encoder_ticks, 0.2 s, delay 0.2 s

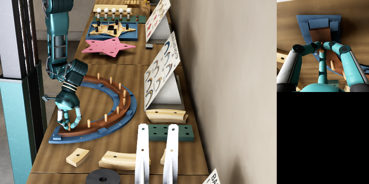R joints 51 -18 137 -37 -98 -125, 157 -197 905, 0 0 -100, 46 89 0, 8, tips 0 -13 152, 9 5 152, -11 6 152. Torso joints 743. Base. Camera 635 -1575 1788, -12 88 -45, 99 15 2
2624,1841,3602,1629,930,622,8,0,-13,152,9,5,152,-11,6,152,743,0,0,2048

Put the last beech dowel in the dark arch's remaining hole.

2624,1841,3600,1629,931,623,9,0,-14,152,11,6,152,-12,7,152,743,0,0,2048
